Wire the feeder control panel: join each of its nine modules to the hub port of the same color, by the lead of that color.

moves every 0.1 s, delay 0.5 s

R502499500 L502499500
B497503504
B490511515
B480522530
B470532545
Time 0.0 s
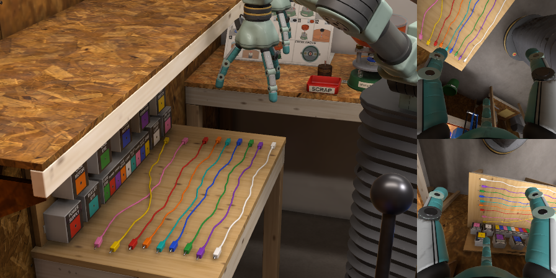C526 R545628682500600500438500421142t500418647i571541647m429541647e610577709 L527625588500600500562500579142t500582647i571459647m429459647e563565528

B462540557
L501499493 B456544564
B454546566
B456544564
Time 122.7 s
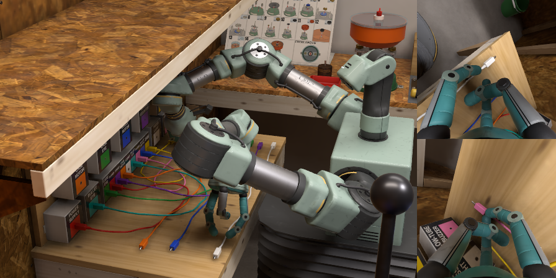C526 R485705691519582555475558422014t500528600i506503643m491505644e537639685 L507701557482581444475441423029t500472602i517490646m483490646e498635526

R509485521498464500500
R509489522498465500500
R509494523499465499500
R508500524499465499500
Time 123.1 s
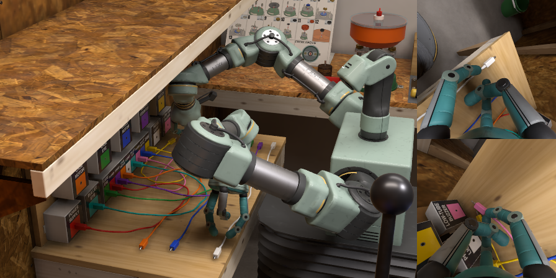C526 R485697693497583556507556418014t500528600i506503643m491505644e547633693 L507701557482581444475441423029t500472602i517490646m483490646e498635526

R507504523499464499500
R504507522498464500500
R500509520498465500500
R494510516498466500500
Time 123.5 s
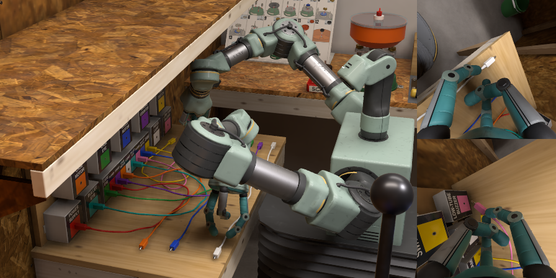C526 R487694700476584549540554426014t500528600i506503643m491505644e561632707 L507701557482581444475441423029t500472602i517490646m483490646e498635526

R488510513498469500500
R487508508499474500500
R490506505499481500500
R494502502
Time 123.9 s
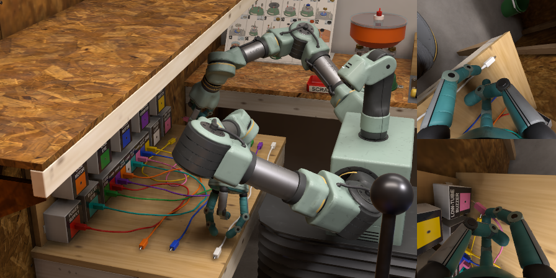C526 R488696707459585534567553448014t500528600i506503643m491505644e574639719 L507701557482581444475441423029t500472602i517490646m483490646e498635526

R498500500500495500500
hold
hold
hold
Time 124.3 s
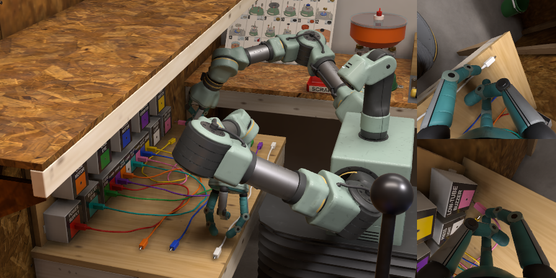C526 R483700710452586518580552470014t500528600i506503643m491505644e578646724 L507701558482581444475441423029t500472602i517490646m483490646e498635526

hold
R496499499500500499500
R492499499500499498500
R490501498
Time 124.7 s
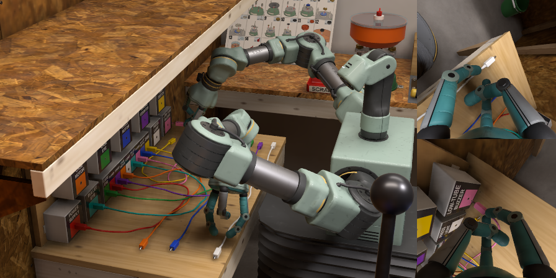C526 R483700710451586516581552474014t500528600i506503643m491505644e578647725 L507701557482581444475441423029t500472602i517490646m483490646e498635526

R493502497
R496503497
R497502497
R497501498
R497500499
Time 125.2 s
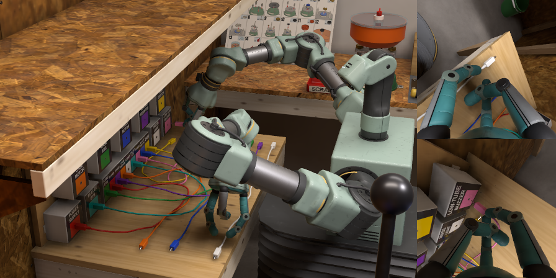C526 R481700710452586515582551474014t500528600i506503643m491505644e576647724 L507701557482581444475441423029t500472602i517490646m483490646e498635526

R497497501
R497496502e495496496
R497495501e496497497
R498497500500500500500e496497497
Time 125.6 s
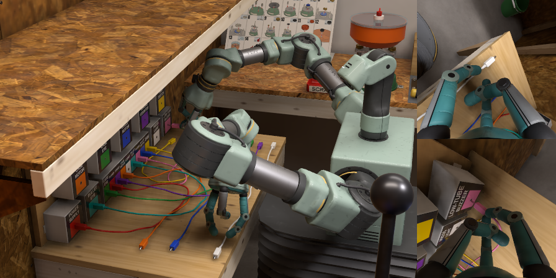C526 R479701710452587515583550474014t500528600i506503643m491505644e574648723 L507701557482581444475441423029t500472602i517490646m483490646e498635526

R499498500
hold
hold
hold
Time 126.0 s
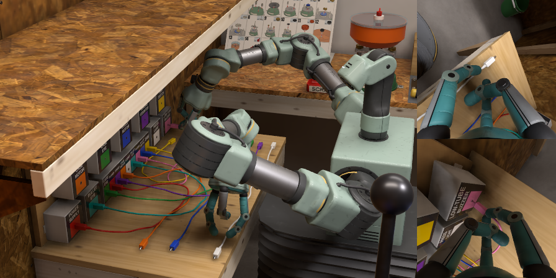C526 R478701710452587515583550474014t500528600i505504644m491505644e574647722 L507701557482581444475441423029t500472602i517490646m483490646e498635526

R497498501t500500501
R494498502t500500502
R490498503
R487497503
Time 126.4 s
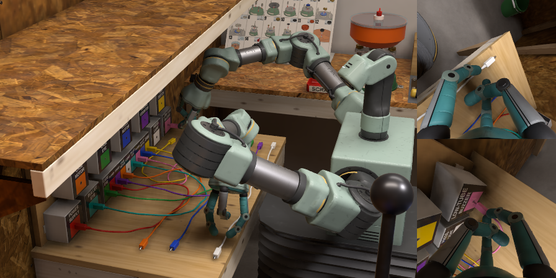C526 R478701710453587515583550474014t500528600i505505644m492506644e573646722 L507701557482581444475441423029t500472602i517490646m483490646e498635526

R486497503
R485496504t500500498
R486498504i492490494m507492496
R487499504i491489494m508492496
R492500502
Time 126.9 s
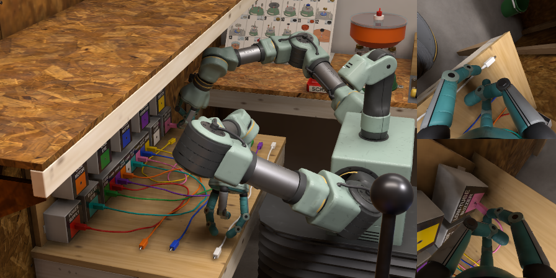C526 R477701711453587515583549474016t500528602i506507644m492508644e571646721 L507701557482581444475441423029t500472602i517490646m483490646e498635526

R499501500
R504503499t500500501
R508504498
R508503499
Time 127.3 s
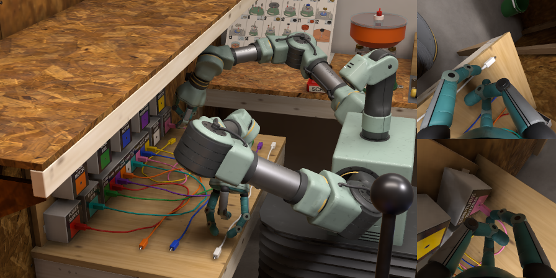C526 R474700712454587515583549473022t500528601i506513645m492513645e569646720 L507701557482581444475441423029t500472602i517490646m483490646e498635526

hold
Rt500500501
Rt500500499i491497495m508500497
hold
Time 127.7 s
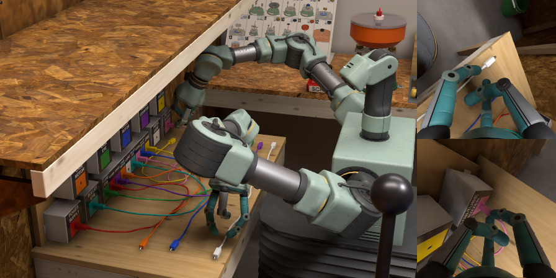C526 R474700711453587515583549474019t500528601i507510645m492510645e570646721 L507701557482581444475441423029t500472602i517490646m483490646e498635526

hold
Ri508505499m492505499
hold
Rt500500501i508504499m492505499
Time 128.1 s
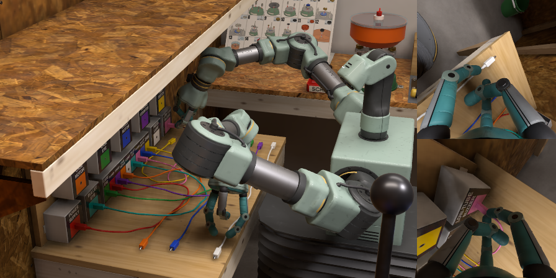C526 R476701711453587515583550474014t500528602i506505644m492505644e571647722 L507701557482581444475441423029t500472602i517490646m483490646e498635526

Rt500500502i508504502m491504501
Ri505501503m496501502
Ri502500503m500500503
Ri500499502m502499502
hold
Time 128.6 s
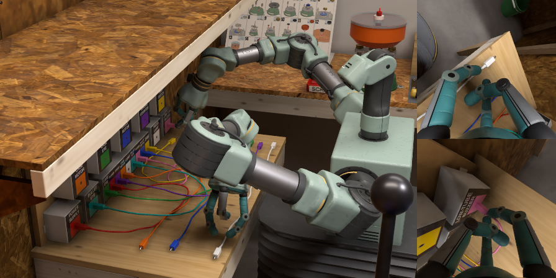C526 R476701711453587515583550474023t500528600i511509643m486509643e572647722 L507701557482581444475441423029t500472602i517490646m483490646e498635526

hold
hold
R502495498 L501499499
R505490496500501500500
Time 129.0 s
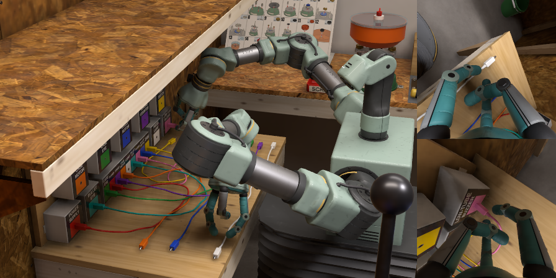C526 R476701711453587515583550474030t500528602i517510646m482511646e572647722 L507701557482581444475441423029t500472602i517490646m483490646e498635526

R509485490500505501500 L502499498
R514482481501510501500 L502498498500501500500
R517483468502518502500
R516486457503526502500
R505491452503532503500 L501499499
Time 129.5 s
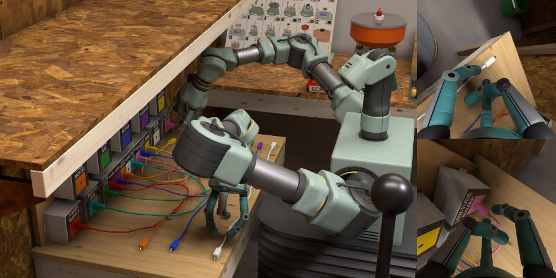C526 R476701711453587515583550474029t500528602i516510646m483510646e572646722 L507701557482581444475441423029t500472602i517490646m483490646e498635526

R491495454503535504500
R476499461503535504500
R468504469503533504500
R470510479503528503500
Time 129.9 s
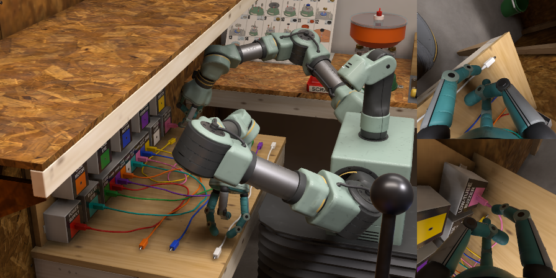C526 R480696705454586522578551464029t500528602i516510646m483510646e572640719 L507701557481581444475441423029t500472602i517490646m483490646e498634525

R478515488502523503500
R489514496502516502500
R495511500501510502500
R499507501501505501500
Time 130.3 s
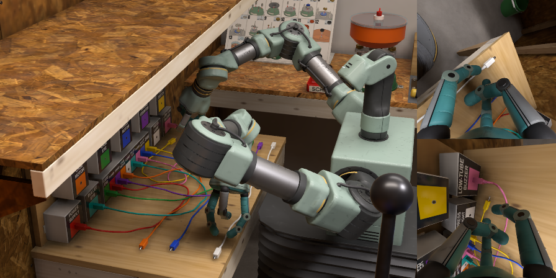C526 R477694691463583541557556439029t500528602i516510646m483510646e555634703 L507701557481581444474441423029t500472602i517490646m483490646e498634526

hold
hold
hold
hold
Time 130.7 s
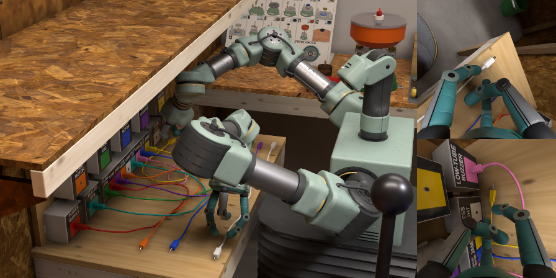C526 R470699687472581552538559429029t500528602i516510646m483510646e545636693 L507701557481581444474441423029t500472602i517490646m483490646e498634526

R500501503
R499505507
R498509512499501499500
R497513513
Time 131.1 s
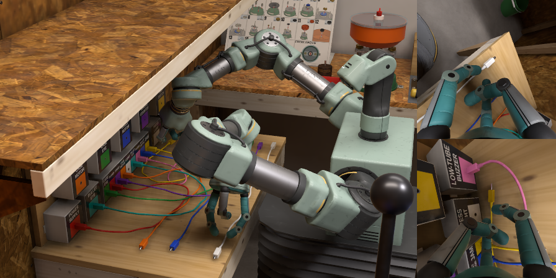C526 R470701688474581553536559428029t500528602i516510646m483510646e544637693 L507701557481581444474441423029t500472602i517490646m483490646e498634525

R498514511
R498513507
R499509503
R500506501
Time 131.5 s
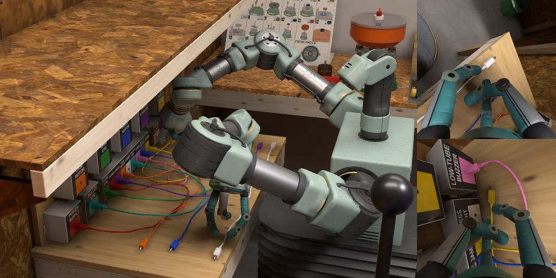C526 R470702689474581553536559428029t500528602i516510646m483510646e544638694 L507701557481581444474441423029t500472602i517490646m483490646e498634525

R503503499
R506502498m500500501
R509501498i501501501 L501499500
R511501497i502503502m501503502
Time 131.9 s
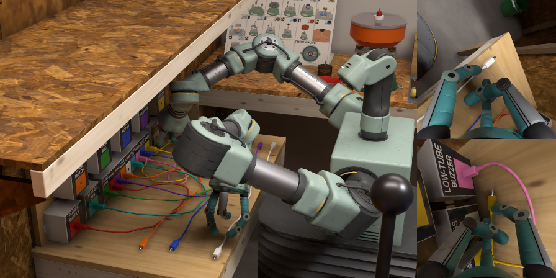C526 R469706692475581552536558427029t500528602i516510646m483510646e543641695 L507701557481581444474441423029t500472602i517490646m483490646e498634525

R512501497i503505503m501505502
R511500497i504507503m502508502
R508498498i505508503m502510502
R504496499500501500500i505509502m501511501
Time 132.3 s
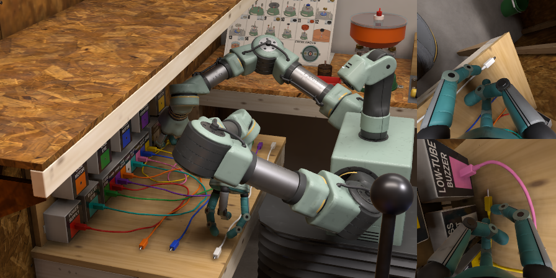C526 R469707692474581552536558427027t500528602i516508646m483507646e543641696 L507701557481581444474441423029t500472602i517490646m483490646e498634525

R502494499500504499500
R500492498500507499500
R500491496500513500500i498495498m497494499
R500492494500518500500i496490497m497491498
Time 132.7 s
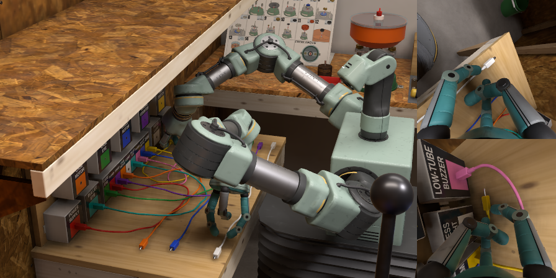C526 R472707691474581553536559427027t500528602i516509647m484509647e545640697 L507701557481581444474441423029t500472602i517490646m483490646e498634525

R500493493500521500500i497494498m498494499
R500494493500522500500i499499500m500499500
R500494493500522500500
R500494494501522500500m501501500
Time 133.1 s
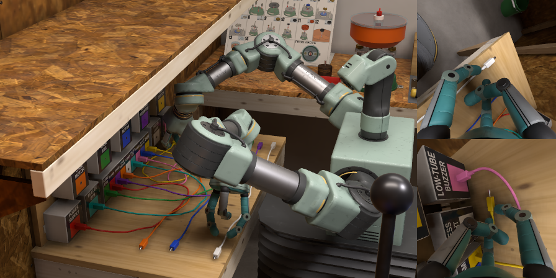C526 R472705691477581554533558426034t500528602i519516648m485517648e544639694 L507701557481581444474441423029t500472602i517490646m483490646e498634525

R501495494500518500500i500501500
R501496496500514500500
R501498498500508500500
hold
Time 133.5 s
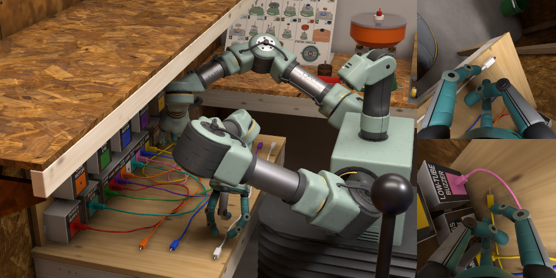C526 R472703689490581557514558420028t500528602i516509646m483509647e538639686 L507701557481581444474441423029t500472602i517490646m483490646e498634525

hold
hold
hold
hold
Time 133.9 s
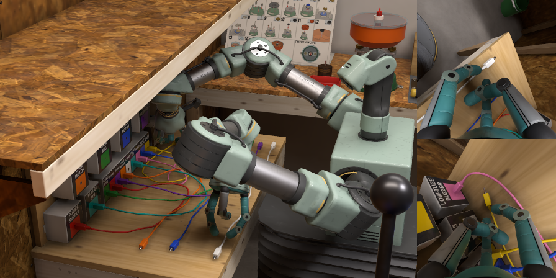C526 R473702687502581558498558419028t500528602i516509647m484510647e535639680 L507701557481581444474441423029t500472602i517490646m483490646e498634525

hold
hold
R501498501
hold
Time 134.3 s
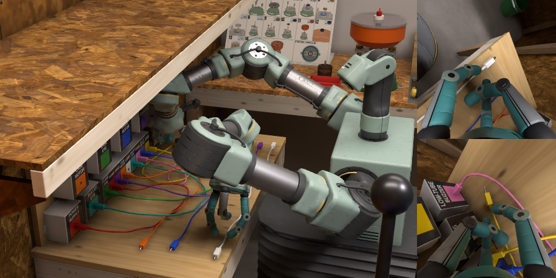C526 R473702687503581558497559419028t500528602i516510647m484510647e534640680 L507701557481581444474441423029t500472602i517490646m483490646e498634525

hold
hold
hold
R502499500
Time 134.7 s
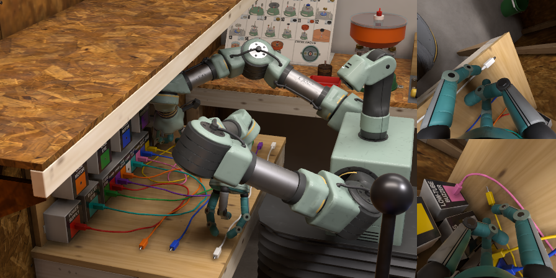C526 R473702687503581559497559419028t500528602i516510647m484510647e534640680 L507701557481581444474441423029t500472602i517490646m483490646e498634525

R503501501500503500500
R504504503500508501500
R505508505500511501500
R505512505500512501500
R505513505500509500500
